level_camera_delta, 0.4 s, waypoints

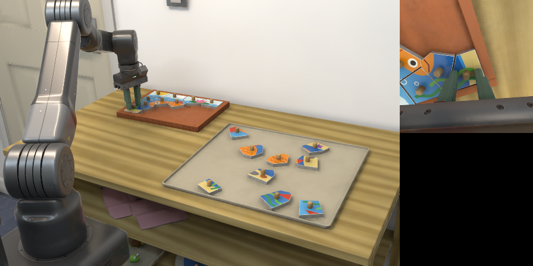R -265 646 1587, 0 100 0, -71 0 -70, 28. Base. Camera 683, -2 44 90, 100 5 0

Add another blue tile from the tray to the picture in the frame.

R508464492500500500500 B500500500
